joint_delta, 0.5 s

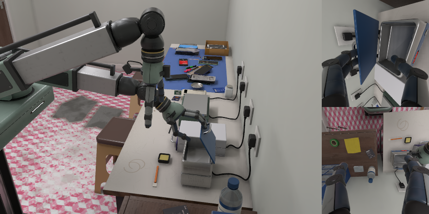R joints -9 110 244 0 -110 -81, 666 -71 1161, 0 0 -100, 0 100 0, 126, tips 0 -75 146, 12 74 147, -12 74 147. L joints -1 83 130 -1 -33 1, 783 155 951, 77 -1 -64, -64 1 -77, 73, tips 0 46 145, 12 -44 147, -12 -44 147. Torso joints 668. Camera 809 -800 1569, -14 87 -48, 99 16 0

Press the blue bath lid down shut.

L499405449493627507514t500508500i500493500m500492500
